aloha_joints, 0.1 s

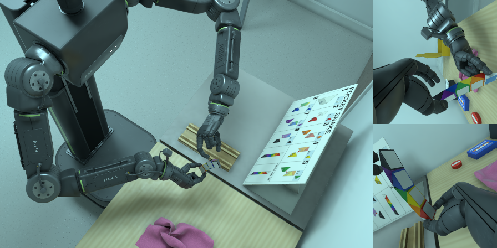R joints 27 38 -56 104 3 -33 131, 543 -47 106, 31 87 -39, 88 -42 -22, 10, tips 14 23 104, 13 54 106, 5 38 53, -9 36 47, -18 35 43. L joints 78 38 -94 99 114 -17 -92, 552 -20 220, 63 -42 -65, 38 90 -21, 34, tips 13 -16 104, 20 -62 105, 6 -63 105, -8 -34 55, -18 -33 50. Torso joints 777. Base. Camera 700 -488 1292, -22 41 -88, 83 55 5
[1.354, 0.668, -1.633, 1.720, 1.997, -0.300, -1.600, 0.42, 0.013, -0.016, 0.104, 0.020, -0.062, 0.105, 0.006, -0.063, 0.105, -0.008, -0.034, 0.055, -0.018, -0.033, 0.050, 0.466, 0.659, -0.979, 1.818, 0.057, -0.569, 2.287, 0.12, 0.014, 0.023, 0.104, 0.013, 0.054, 0.106, 0.005, 0.038, 0.053, -0.009, 0.036, 0.047, -0.018, 0.035, 0.043, 0.777, 0.000, 0.000, 0.000]

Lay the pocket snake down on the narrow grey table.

[1.326, 0.611, -1.604, 1.633, 2.021, -0.355, -1.636, 0.31, 0.013, -0.021, 0.104, 0.020, -0.060, 0.105, 0.006, -0.061, 0.104, -0.008, -0.034, 0.055, -0.018, -0.033, 0.049, 0.466, 0.659, -0.979, 1.817, 0.056, -0.568, 2.287, 0.00, 0.015, 0.037, 0.100, 0.015, 0.040, 0.101, 0.005, 0.038, 0.053, -0.009, 0.035, 0.047, -0.018, 0.035, 0.043, 0.777, 0.000, 0.000, 0.000]
